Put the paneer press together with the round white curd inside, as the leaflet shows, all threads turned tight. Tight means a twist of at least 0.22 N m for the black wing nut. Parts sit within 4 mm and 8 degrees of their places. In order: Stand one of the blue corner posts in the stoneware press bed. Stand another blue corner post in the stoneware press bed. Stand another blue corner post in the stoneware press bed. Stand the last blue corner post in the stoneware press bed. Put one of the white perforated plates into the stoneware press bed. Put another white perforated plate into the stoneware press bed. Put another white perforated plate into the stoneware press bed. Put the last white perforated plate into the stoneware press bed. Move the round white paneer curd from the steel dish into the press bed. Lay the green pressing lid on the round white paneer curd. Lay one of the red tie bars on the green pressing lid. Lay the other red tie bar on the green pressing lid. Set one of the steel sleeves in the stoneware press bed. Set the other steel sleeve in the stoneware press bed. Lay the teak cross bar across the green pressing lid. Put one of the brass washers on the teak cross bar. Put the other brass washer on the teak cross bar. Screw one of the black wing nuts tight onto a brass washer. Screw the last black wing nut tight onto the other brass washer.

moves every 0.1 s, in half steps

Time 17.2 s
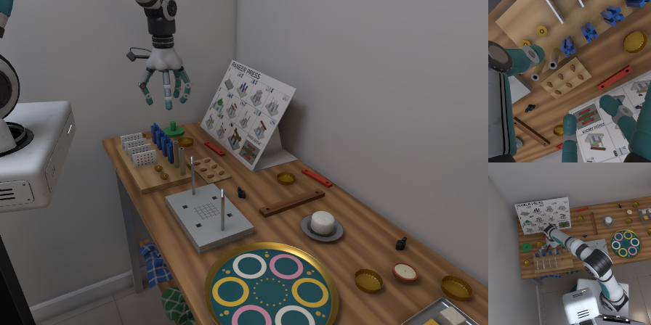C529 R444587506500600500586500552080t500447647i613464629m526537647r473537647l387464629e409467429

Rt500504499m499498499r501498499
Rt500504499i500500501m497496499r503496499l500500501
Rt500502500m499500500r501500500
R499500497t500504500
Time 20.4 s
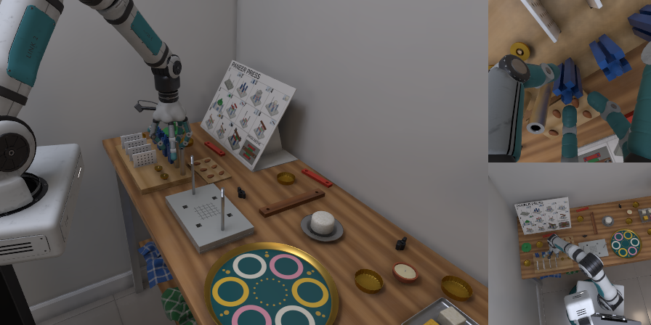C529 R444627506500600500586500551042t500470646i611464631m517523647r483523647l389464631e411498435

R499506497t500504500m497496500r503496500
Rt500504500m497496500r503496500
R499502497t500504500m497496500r503496500
Rt500504500m497496500r503496500
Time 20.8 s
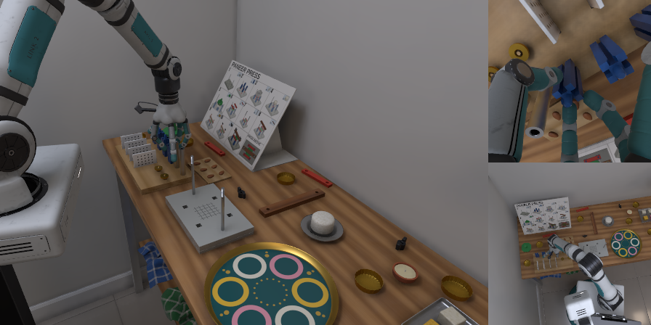C529 R445628506500600500586500551032t500475646i611464631m514519647r486519647l389464631e412499435

Rt500504500m497496500r503496500
Rt500504500m496496500r503496500
Rt500504501m496495500r503495500
Rt500499500m496495499r504495499
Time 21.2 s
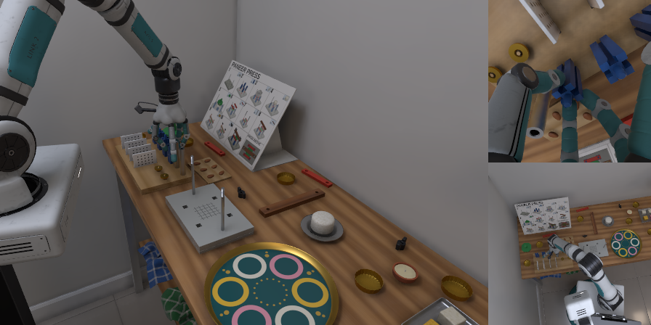C529 R445628506500600500586500551024t500478647i611464631m511515648r489515648l389464631e412499435

Rt500504497i501500499m498496497r503496497l499500499
Rt500510494i498501502m496493495r505494495l502501502
R499496497t500515492i495502504m495492494r505492494l505502504
R499480497i493502506l507502506
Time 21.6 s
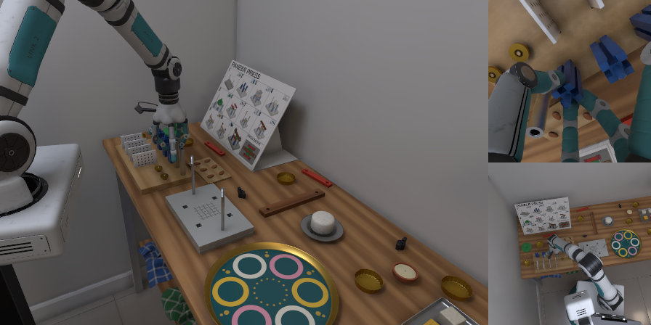C529 R445627506500600500586500551020t500479646i608465634m509514646r491514646l392465634e412499435

R499458497i493502505r503491495l507502505
R499424497i494502505m496491495l506502505
R499394497i494502504m497491495l506502504
R498376495i494502504l506502504
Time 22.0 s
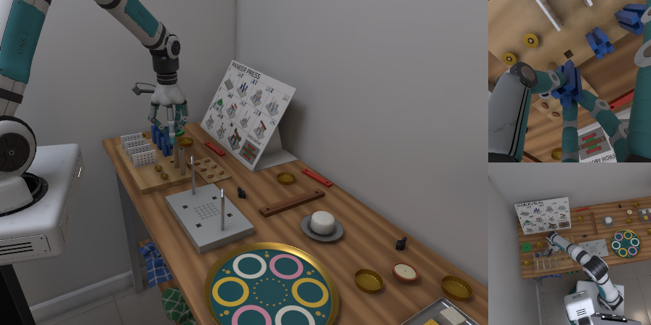C529 R445609506500600500586500551020t500479646i600468640m509514646r491514646l400468640e409494428

R501372485i497501502l503501502
R512386458500496500500i496501502l504501502
R524408426500488500500
R534440400500472500500
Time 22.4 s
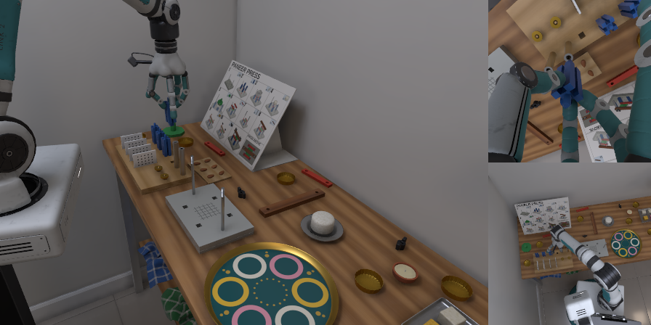C529 R448587495500600501582499557020t500479646i595469642m509514646r491514646l405469642e403486413

R538468384498454499500i496501502m498491496r502491496l504501502
R541490377498446499500
R542498375498444499500
R543500373498444499500i497501501m498490495r502490495l503501501
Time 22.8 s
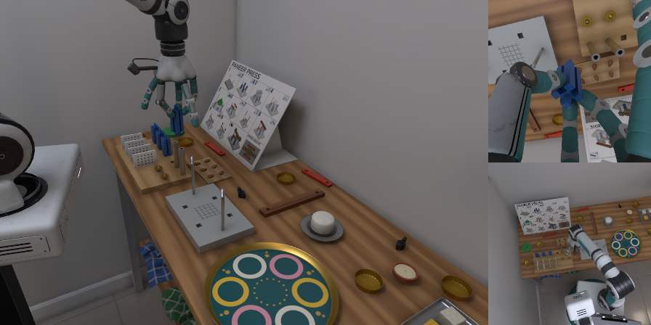C529 R458584469500600501554499584020t500479646i592470644m509514646r491514646l408470644e398482398

R543500373498444499500
R542502375498444499500
R542504375498444499500i499501501r501490496l501501501
R542514375498444499500
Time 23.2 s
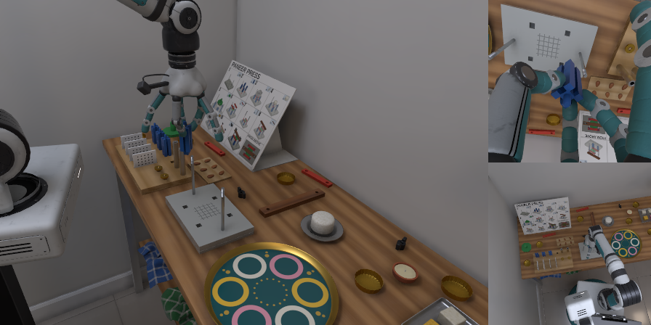C529 R467585442500600501515499599020t500479646i590471645m509513646r490514646l410471645e392481389

R540530380498444499500
R533564403498444499500
R523596430496444499500i499500500m499490496l501500500
R513616462497446497500
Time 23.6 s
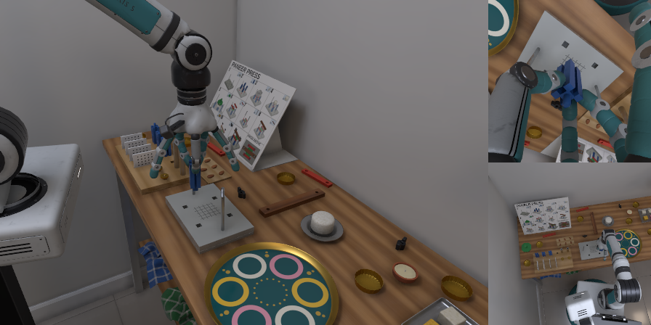C529 R474601424499600500473500596020t500479646i589471645m509513646r490513646l411471645e395481389

R506620485499448497500
R501596496498460499500
R499564497500476500500
R498534499501490498500
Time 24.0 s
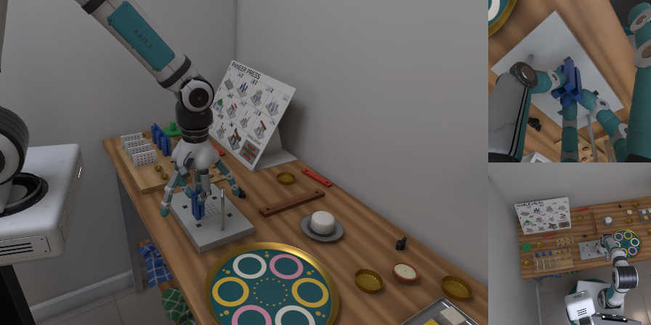C529 R474619423499600500450500587020t500479646i589471645m510513646r490513646l411471645e408483395

R498516499
hold
R499500497m500490495r500489495
hold
